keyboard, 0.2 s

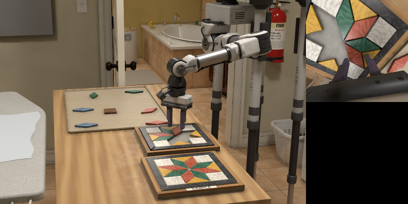R 87 610 1689, -1 100 0, -84 0 54, 44. Base. Camera 655, 0 29 96, 100 0 0

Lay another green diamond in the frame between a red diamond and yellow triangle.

> a8 r14 w27 e2
